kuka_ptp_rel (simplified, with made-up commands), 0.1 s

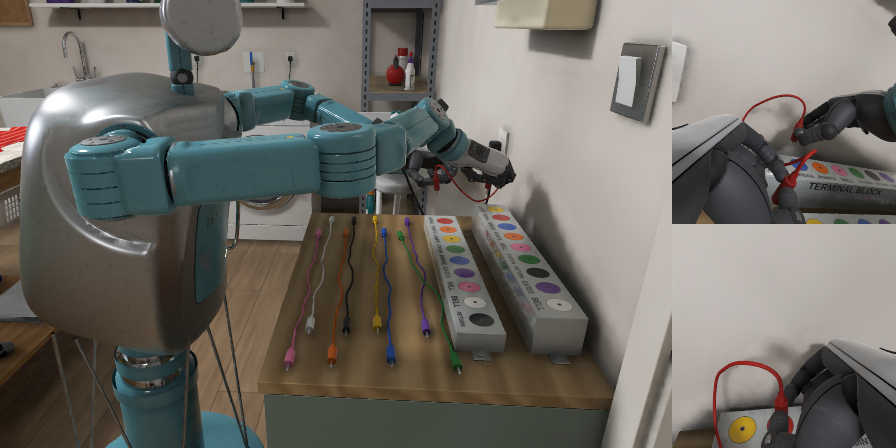R joints 107 -7 -90 61 -132 60 -62, 690 154 133, 25 60 -76, 91 -41 -2, 2, tips 18 34 106, 18 57 108, 7 45 62. L joints 108 70 -108 112 74 -2 80, 591 188 119, 15 -89 -44, -99 -12 -11, 1, tips 17 -34 106, 19 -57 108, 6 -44 64. Torso joints 175. Base. Camera 445 -842 436, -7 93 -37, 100 7 0

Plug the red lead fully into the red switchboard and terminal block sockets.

R: PTP_REL {A1 -0.88, A2 -1.82, A3 -0.87, A4 -4.00, A5 -0.05, A6 -1.23, A7 -0.51}
R: GRIP(0.0)
L: PTP_REL {A1 4.89, A2 -3.67, A3 -9.61, A4 -3.36, A5 -3.51, A6 6.67, A7 7.19}
L: GRIP(0.0)
L: SET_thumb({thumb_x 0.0, thumb_y -0.9, thumb_z 0.1})
SET_torso({t1 2.1})
